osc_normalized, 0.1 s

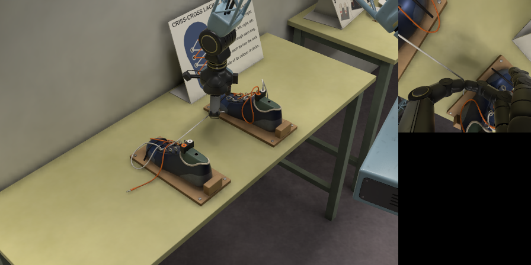R 711 -184 89, 5 -5 -100, 41 -91 7, 0, tips 0 -12 158, 30 103 172, 0 8 160, -30 104 171. Base. Camera 60 969 1087, 41 -66 -63, -86 -52 -2

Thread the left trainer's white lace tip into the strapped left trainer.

[0.046, -0.061, 0.082, -0.009, -0.009, -0.049, 1.00, 0.000, 0.000, 0.000, 0.000, -0.008, 0.009, 0.000, 0.007, 0.007, 0.000, -0.015, 0.003, 0.000, 0.000, 0.000]
